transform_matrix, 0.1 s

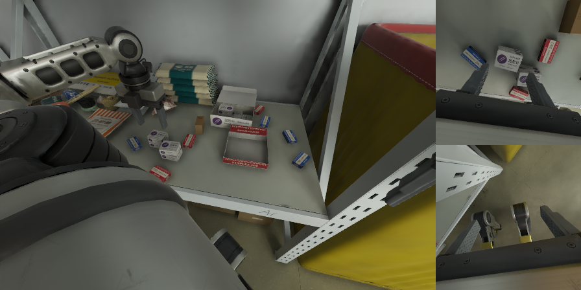R 330 -87 728, 0 0 -100, 0 -100 0, 110. L 223 485 614, 1 0 -100, 53 -85 0, 69. Base. Head 47 46. Camera 96 59 923, 48 51 -72, 73 -69 0
right matrix: 1.000 0.000 0.000 0.330 0.000 -1.000 0.000 -0.087 0.000 0.000 -1.000 0.728; gripper: 0.110
left matrix: 0.848 0.530 0.007 0.223 0.530 -0.848 0.003 0.485 0.007 0.001 -1.000 0.614; gripper: 0.069
base: 0.000 0.000 0.000
head: 0.814 0.799

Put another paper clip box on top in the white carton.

left matrix: 0.848 0.530 0.001 0.226 0.530 -0.848 0.001 0.488 0.001 0.000 -1.000 0.610
